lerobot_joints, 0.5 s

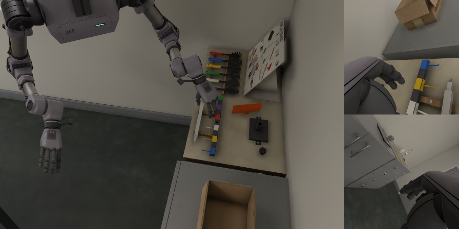R joints -30 15 125 155 42 -162, 368 -283 115, 33 -40 -85, 94 4 35, 96, tips 15 -12 123, 26 105 124, 5 106 125, -16 106 122, -40 102 103. L joints -22 31 121 7 -66 30, 375 409 145, -3 7 -100, -98 -21 1, 79, tips 15 1 124, 25 -93 126, 5 -94 125, -11 -40 66, -27 -37 60. Torso joints 577. Base. Camera 1227 -119 1148, -64 27 -72, 40 92 -1
{"right_j1.pos": -29.9, "right_j2.pos": 15.1, "right_j3.pos": 125.1, "right_j4.pos": 154.9, "right_j5.pos": 42.2, "right_j6.pos": -161.9, "right_grip.pos": 100, "right_thumb_x.pos": 15.0, "right_thumb_y.pos": -12.1, "right_thumb_z.pos": 123.1, "right_index_x.pos": 25.9, "right_index_y.pos": 105.4, "right_index_z.pos": 124.4, "right_middle_x.pos": 5.0, "right_middle_y.pos": 106.3, "right_middle_z.pos": 125.3, "right_ring_x.pos": -16.1, "right_ring_y.pos": 106.2, "right_ring_z.pos": 121.7, "right_little_x.pos": -39.7, "right_little_y.pos": 102.0, "right_little_z.pos": 103.2, "left_j1.pos": -21.6, "left_j2.pos": 31.0, "left_j3.pos": 121.5, "left_j4.pos": 7.4, "left_j5.pos": -65.9, "left_j6.pos": 30.0, "left_grip.pos": 83, "left_thumb_x.pos": 15.2, "left_thumb_y.pos": 0.6, "left_thumb_z.pos": 124.2, "left_index_x.pos": 24.7, "left_index_y.pos": -93.4, "left_index_z.pos": 125.7, "left_middle_x.pos": 5.0, "left_middle_y.pos": -94.2, "left_middle_z.pos": 125.3, "left_ring_x.pos": -11.3, "left_ring_y.pos": -39.9, "left_ring_z.pos": 66.1, "left_little_x.pos": -27.0, "left_little_y.pos": -37.4, "left_little_z.pos": 59.7, "t1.pos": 577.0, "forward.pos": 0.0, "left.pos": 0.0, "turn_left.pos": 0.0}

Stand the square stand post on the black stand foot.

{"right_j1.pos": -29.9, "right_j2.pos": 15.0, "right_j3.pos": 125.1, "right_j4.pos": 155.0, "right_j5.pos": 42.2, "right_j6.pos": -161.9, "right_grip.pos": 100, "right_thumb_x.pos": 15.0, "right_thumb_y.pos": -12.0, "right_thumb_z.pos": 123.1, "right_index_x.pos": 25.9, "right_index_y.pos": 105.4, "right_index_z.pos": 124.4, "right_middle_x.pos": 5.0, "right_middle_y.pos": 106.3, "right_middle_z.pos": 125.3, "right_ring_x.pos": -16.1, "right_ring_y.pos": 106.2, "right_ring_z.pos": 121.8, "right_little_x.pos": -39.7, "right_little_y.pos": 102.0, "right_little_z.pos": 103.2, "left_j1.pos": -8.7, "left_j2.pos": 4.8, "left_j3.pos": 102.7, "left_j4.pos": -31.9, "left_j5.pos": -79.7, "left_j6.pos": 37.6, "left_grip.pos": 42, "left_thumb_x.pos": 15.2, "left_thumb_y.pos": -20.0, "left_thumb_z.pos": 124.3, "left_index_x.pos": 22.8, "left_index_y.pos": -73.2, "left_index_z.pos": 125.7, "left_middle_x.pos": 5.0, "left_middle_y.pos": -72.7, "left_middle_z.pos": 125.3, "left_ring_x.pos": -11.1, "left_ring_y.pos": -39.4, "left_ring_z.pos": 66.7, "left_little_x.pos": -26.9, "left_little_y.pos": -37.8, "left_little_z.pos": 59.8, "t1.pos": 577.0, "forward.pos": 0.1, "left.pos": 0.0, "turn_left.pos": 0.0}
